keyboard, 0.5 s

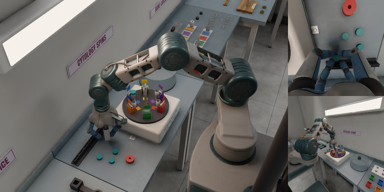R -164 1010 823, 0 100 0, -97 0 -23, 31, tips 0 -20 158, 20 0 157, 0 30 156, -19 0 157. Base. Camera 1055, -1 69 72, 100 1 0

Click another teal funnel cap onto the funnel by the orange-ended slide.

> d55 r119 w40 z15 middle 0 12 1
